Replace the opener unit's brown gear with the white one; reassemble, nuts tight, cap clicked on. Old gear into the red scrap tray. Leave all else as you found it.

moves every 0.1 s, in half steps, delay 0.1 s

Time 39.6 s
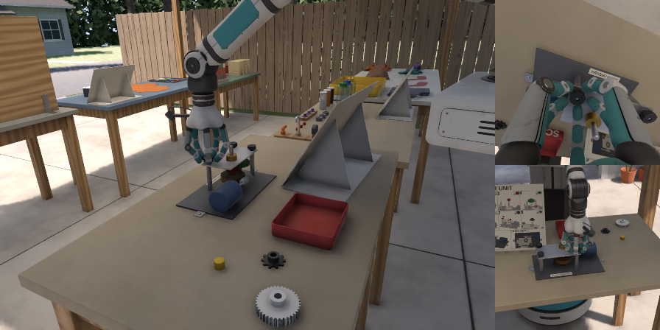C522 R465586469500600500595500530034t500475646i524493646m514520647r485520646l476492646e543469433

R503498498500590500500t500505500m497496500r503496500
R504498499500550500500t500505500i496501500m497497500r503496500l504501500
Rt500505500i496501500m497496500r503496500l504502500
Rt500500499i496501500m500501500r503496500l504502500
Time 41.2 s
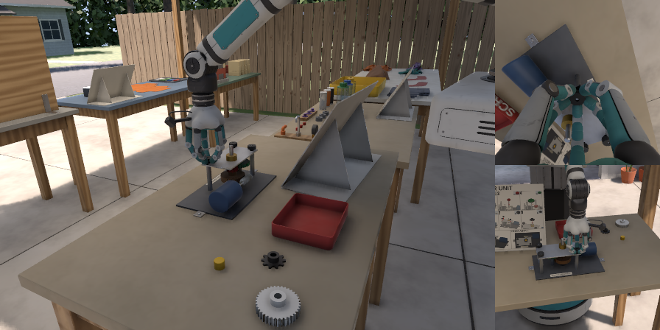C522 R465586469500600500515500599021t500482647i518494646m510515646r489515646l482493646e543469433

R503496501500394500500
R503496501500394500500m491484490r511486490l515508491
R503496501500394500500
R503496501500394500500
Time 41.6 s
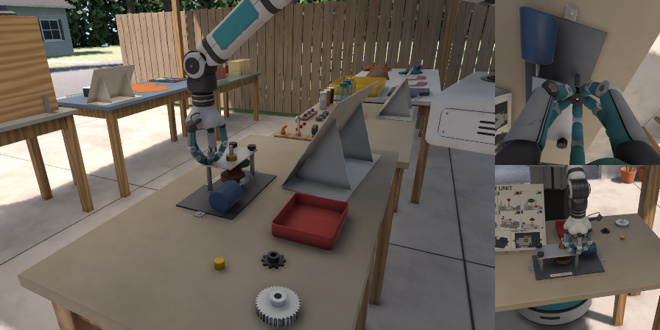C522 R465586469500600500441500581021t500482647i518494646m511515646r489515646l482494646e543469433

R503496501500394500500
R503496501500394500500
R503496501500394500500
R503496501500394500500
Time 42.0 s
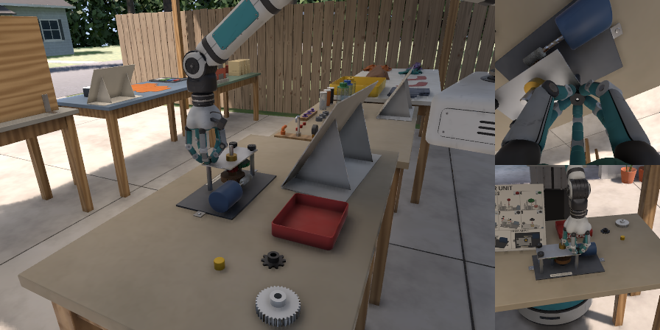C522 R465586469501600500401501516021t500482647i518494646m511515646r489515646l482494646e543469433

R503496501498394501500
R503496501498394501500
R503496501501394502500
R503496501501394502500
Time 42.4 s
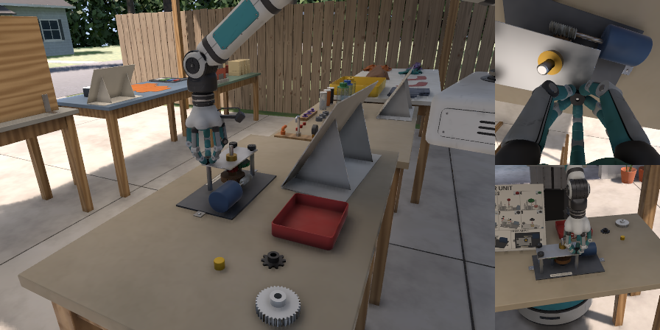C522 R465586469500600500418500442021t500482647i518494646m511515646r490515646l482494646e544468433

R503496501500394500500
R503496501500394500500
R503496501500392500500
R503496501500394500500
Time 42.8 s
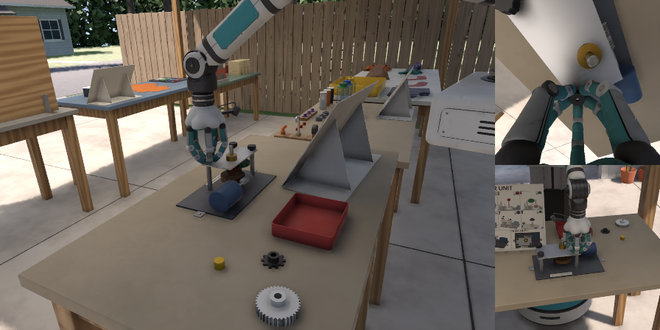C522 R465586469500600500483500401021t500482647i518494646m511515646r490515646l482494646e543469433

R503496501500394500500i486505492m491486491r509486491l514506492
R503496501501394502500t500506498i493502497m496493497r504493497l506503497
R504496499501394502500t500499500i500499500m500500501r501500500l500500501
R504496499500414500500i500499500m501500500r500501500l499500500
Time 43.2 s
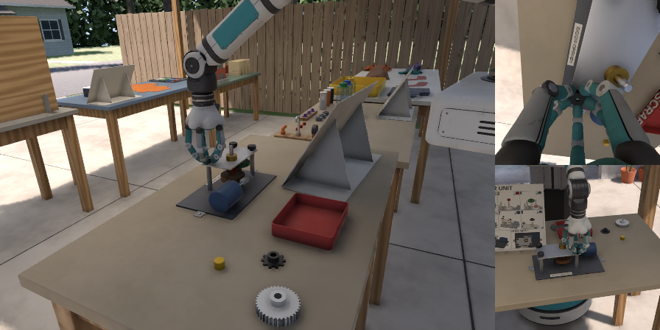C522 R465586469500600500557500418022t500482647i518494646m511515647r489516647l482494646e544468433

R503498501499454498500t500499499i500499499m501500499
Rt500500499i500500499m501500499r500501499l499500499
Rt500499499i502499499m501501499r499501499l498500499
Rt500495500i505498500m503504499r497504499l495499499
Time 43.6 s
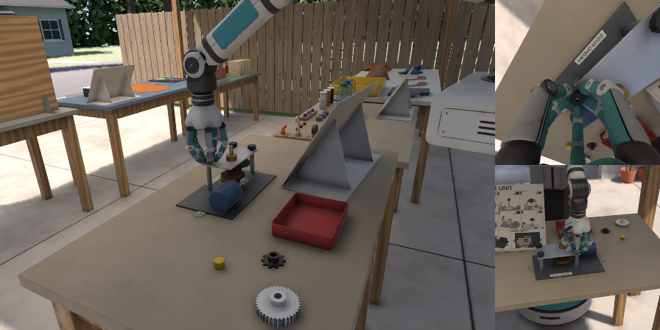C522 R465586469501600500579499439025t500480647i520493646m512517647r488517647l480493646e543469433

Rm503504500l495499500
R504498499501526502500i503499501m502503500r498502500l497499501
R504498499501568502500i501500501l499500501
R502498499500596500500
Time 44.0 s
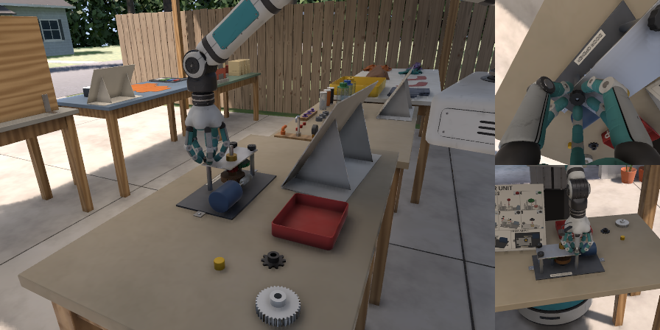C522 R465586469500600500570500428034t500475647i524492646m515520646r486520646l476492646e544468433

R502498499498606501500
R503498501500606500500
R504496502500606500500
R504498499500606500500
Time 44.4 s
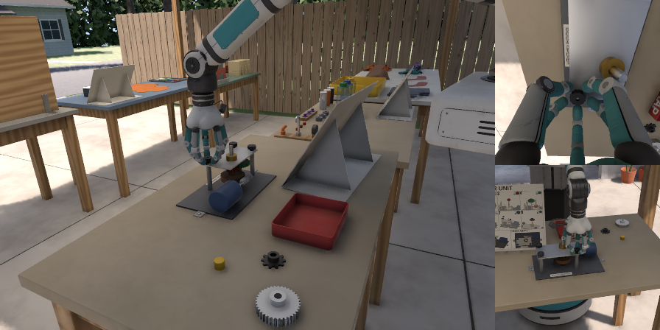C522 R465585469500600500500500400034t500475647i524492647m515520646r485520646l476492646e543468433

R504498499500606500500
R502498499500606500500
R503498501500606500500
R503498501500606500500
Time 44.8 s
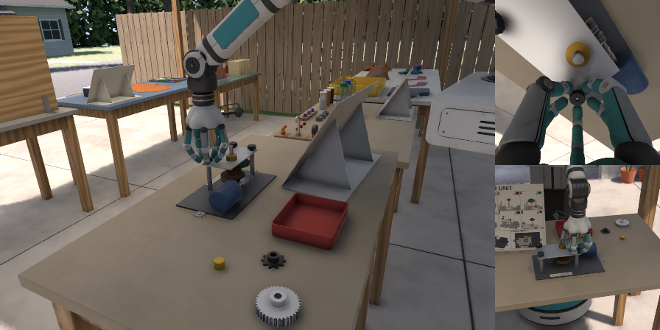C522 R465586469500600500430500429034t500475647i524492647m515520646r485520646l476492646e543468433

R503496501500606500500
R503496501501606502500
R503498501501606502500
R504498499498606501500
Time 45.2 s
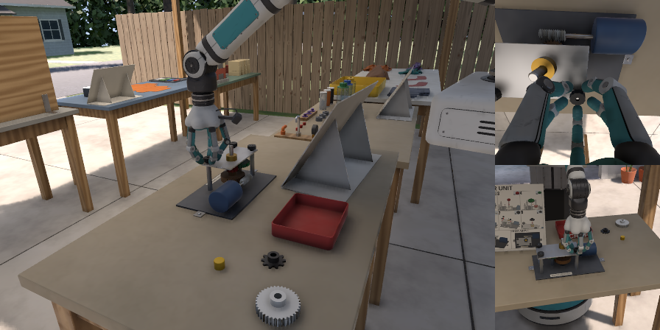C522 R465585469500600501400500499034t500475647i524492647m515520646r485520646l476492646e544468433

R504498499498606501500
R503498501500606500500
R503498501500606500500
R503498501500606500500
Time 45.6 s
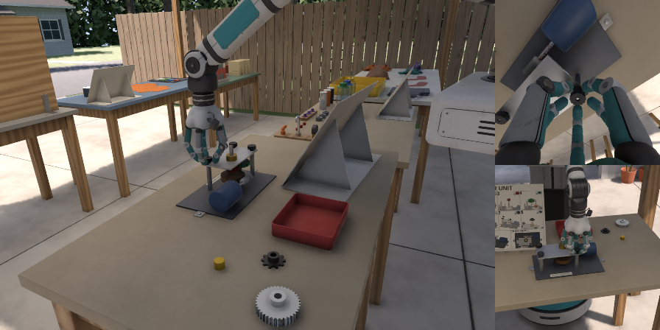C522 R465586469500600500428500570034t500475647i524492647m515520646r485520646l476492646e543468433

R503496501500606500500
R503496501500606500500
R503498501501606502500
R503498501501606502500
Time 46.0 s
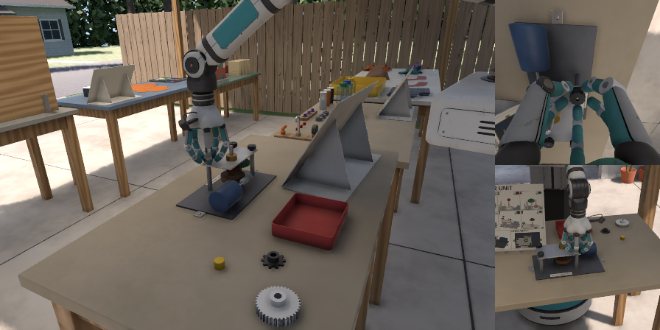C522 R465585469501600500498500600034t500475647i524492647m515520646r485520646l476492646e543468433

R504498499498604501500
R504498499498604501500
R503498501500606500500
R502496499500606500500
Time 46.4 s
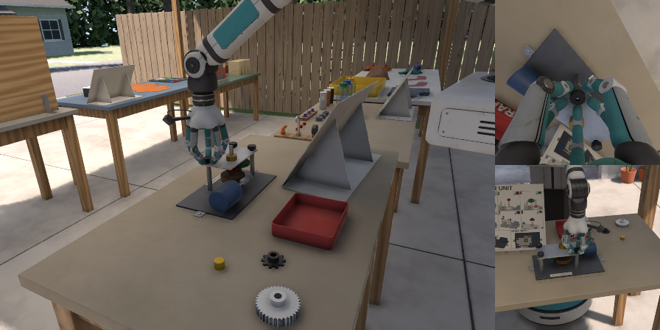C522 R465586469500600500568500573034t500475647i524492647m515520646r485520646l476492646e544468433

R502498499500606500500t500502500i498501500m499499500l501500500
R503498501500606500500t500505500i495502500m498497500r502497500l504501500
R503498501500604500500t500505500i495502500
R503496501500576500500t500505500i494502499m498497500r502497500l505502500
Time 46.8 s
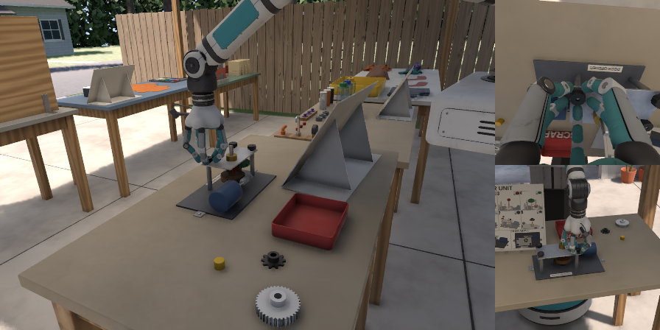C522 R465586469500600500600500504030t500478647i521493647m514519646r486519646l478493647e543469433

R503496501500534500500t500505500i494502499m497497500r502497500l505502500
Rt500505500i499500499m497497500r502497500l505502500
R504498499t500500499m497496500r501498500l501500499
Rt500505497i493503496m497495497r503495497l506502496
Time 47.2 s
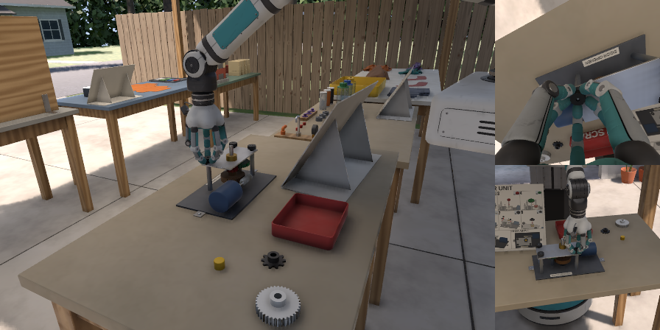C522 R464585469500600500598500479024t500481648i519493647m512517647r488517647l482494647e544468433

R504498499500468500500t500509495i486505493m494491494r507491494l512504493
R503498501501426502500t500511495i485506493m493490493r507490494l513505493
R504498499501402502500t500511495m493490493r508491494l513505493
R504496499500394500500t500512494i485505492m493488492r509489493l514506492
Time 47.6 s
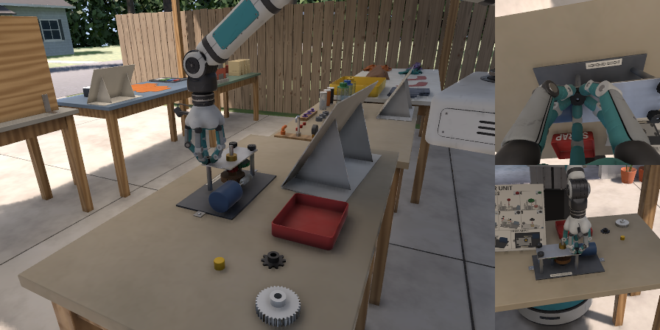C522 R464586469500600500597500523022t500482647i518494647m511516646r488515646l483494646e544468433

R504496499500394500500t500513493i483505490m492486491r510488491l516507491
R504498499500394500500i482506489m492485490r510487490l517507490
R504496502500394500500
R504496502500394500500r509487491l516507491
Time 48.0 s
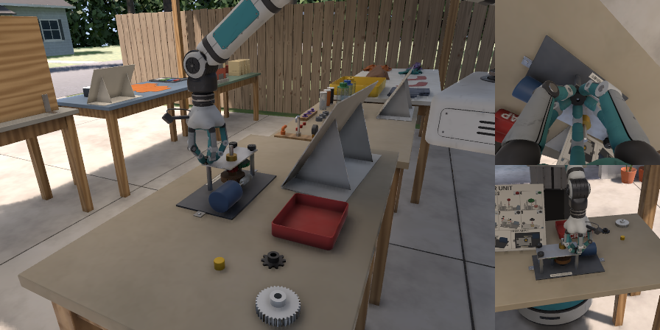C522 R465586469500600500553500585021t500483647i517494646m511516646r489516645l483494646e544468433

R504496502500394500500
R503496501500394500500
R503496501500394500500
R503496501500394500500
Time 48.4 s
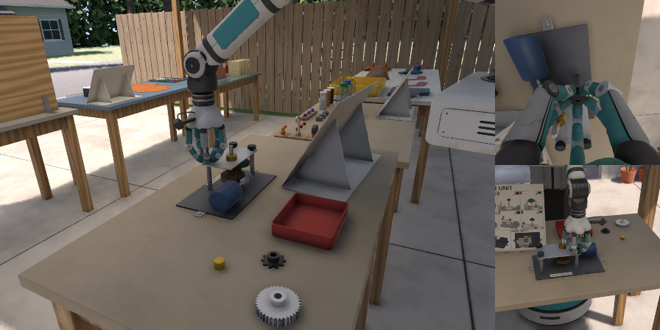C522 R465586469500600500478500598021t500483646i517494646m511516646r489516645l483494646e544468433

R503496501500394500500
R503496501500394500500
R503496501501394502500
R501496502501394502500
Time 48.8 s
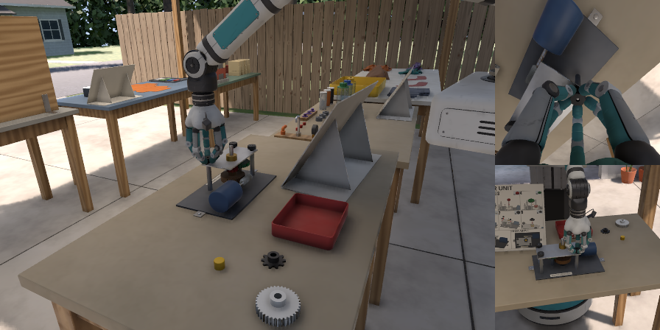C522 R465586469500600500416500554021t500483647i517494646m511516646r489516645l483494646e544468433

R501496502500394500500
R501496502500394500500
R503496501500394500500
R502496499501394502500
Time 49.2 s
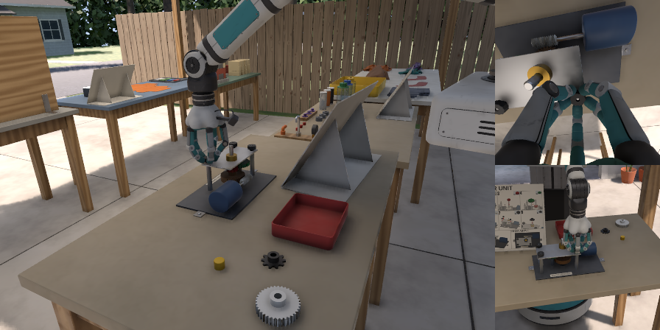C522 R465585469500600500402500479021t500483646i517494646m511516646r489516645l483494646e544468433

R502496499500394500500
R502496499500394500500
R502496499500394500500i483506490m493484491l516508490
R502496499498394501500
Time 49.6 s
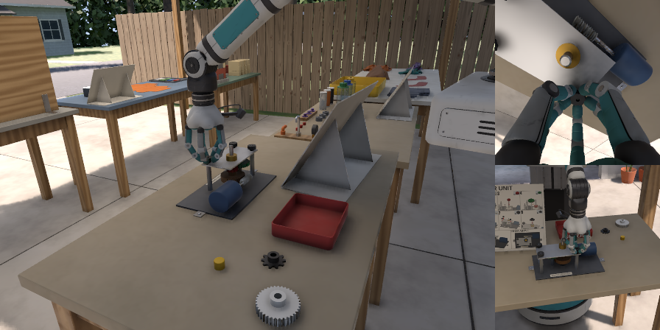C522 R465585470500600500445500416021t500483647i517494646m511516646r489516645l483494646e543468433

R502496499498394501500
R503496498500394500500
R503496498501394502500
R503496498500394500500t500509495i488504493m494489493r506490494l512505493
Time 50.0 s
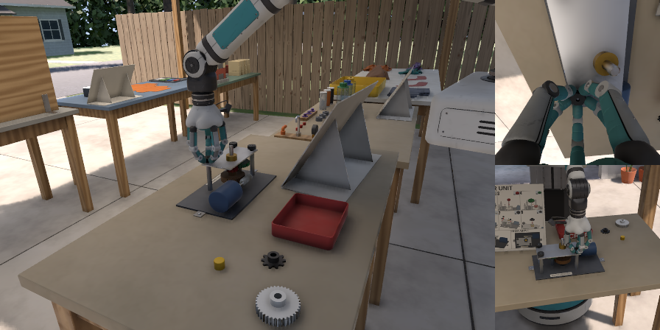C522 R464585470500600500520500402021t500483647i517494646m512515646r489516645l483495646e544468433

R504496499500394500500t500503498i496501498m498497498r502497498l503501498
R504496499500396500500t500499500i501500500m500501500r500501500l499500500
R504496499498428501500r500501500
R504498499498470501500m501500500r500501500
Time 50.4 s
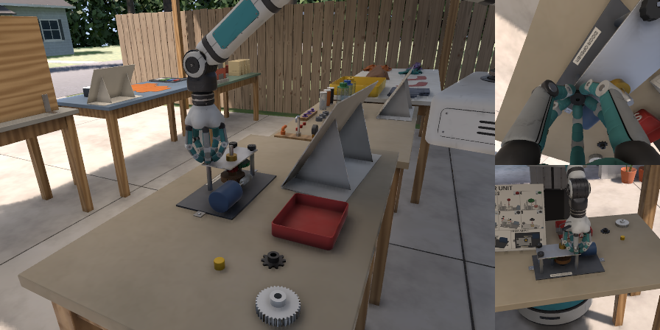C522 R464585469500600500578500437025t500481647i519493647m512517646r488517646l481493646e544468433

R504498499500494500500t500500499i500500499m501500500r499501500l499500500
Rt500497500i503499500m503502500r498503500l497500500
Rt500494499i505498499m503504500r497504500l495499499
R503498501500508500500t500494500i504499500l495499500
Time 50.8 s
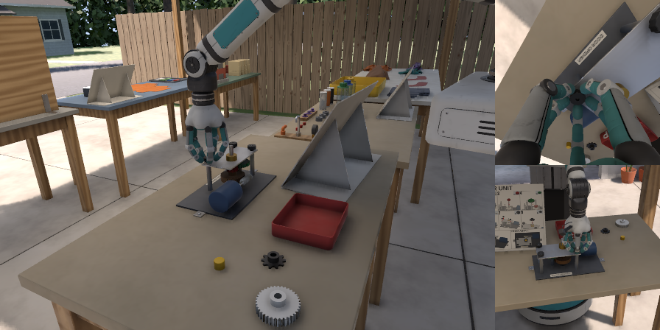C522 R465585469500600500579500439030t500478647i521492646m514519646r487519646l479493646e544468433

R503498501500544500500t500497500m501502500r499501501l497499500
R503498501500582500500
R503498501500602500500
R503498501500606500500
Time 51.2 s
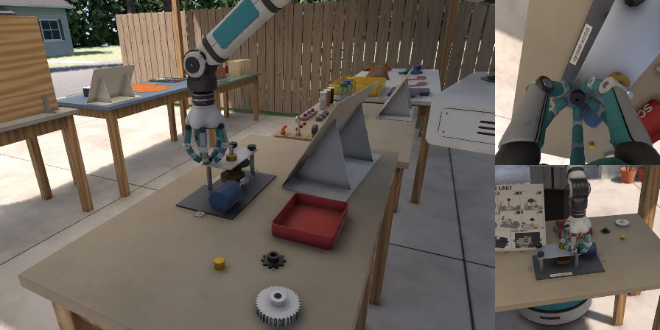C522 R465585469500600500540500408035t500475647i524492646m515520646r485521647l476492646e544468433

R503498501500606500500
R503496501501606502500
R503496501501606502500
R503496501500606500500
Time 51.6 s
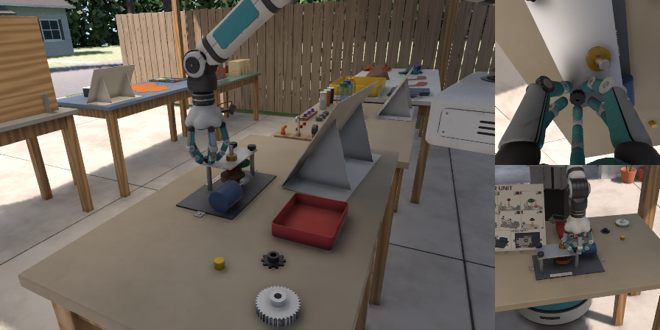C522 R465585469500600501464500407035t500475647i524492646m515521646r486520647l476492646e544468433

R504498499498606501500
R503498501498606501500
R503498501500606500500
R503498501500606500500
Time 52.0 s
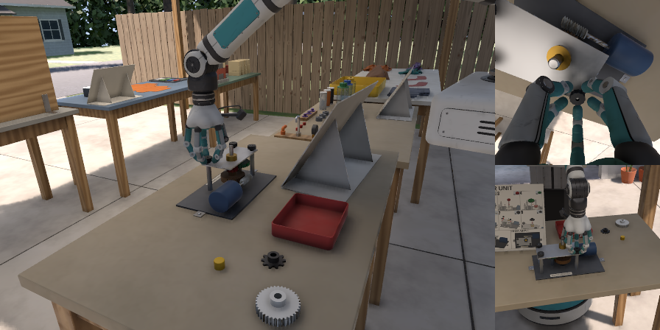C522 R465585469500600500409500459035t500475647i524492646m515521646r486520647l476492646e544468433

R503498498500606500500
R503498501500606500500
R503498501500606500500
R503498501500606500500
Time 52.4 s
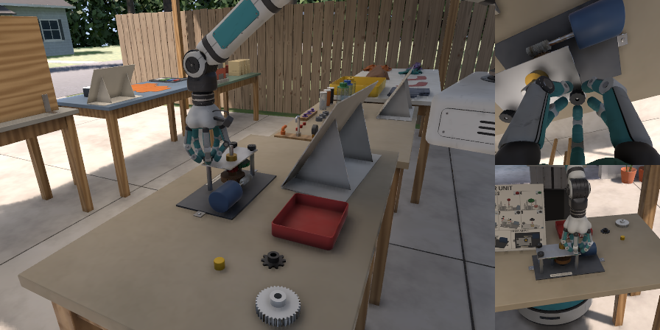C522 R465585469500600500406500535035t500475647i524492646m515521646r486520647l476492646e544468433

R503496501500606500500
R503496501500606500500
R503498501501606502500
R504498499501606502500
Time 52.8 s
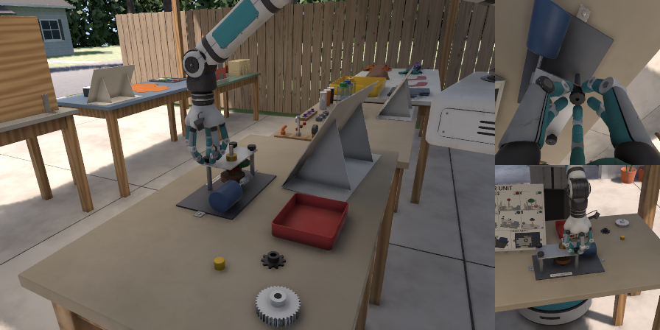C522 R465585469500600500458500591035t500475647i524492646m515521646r486520647l476492646e543468433

R504498499498604501500
R503498501498604501500
R503498501500606500500
R503496501500606500500
